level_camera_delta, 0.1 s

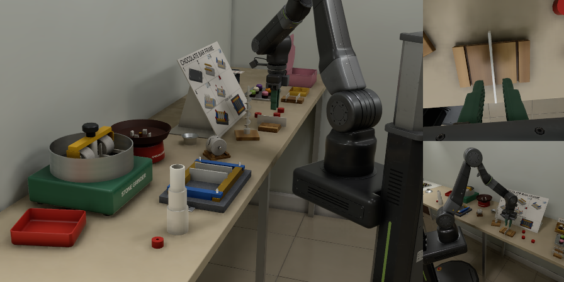R 236 555 2031, 0 100 0, 33 0 94, 22. Base. Camera 639, 0 32 95, 100 -1 0

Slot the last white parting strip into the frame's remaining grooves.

R499505500 B500500500
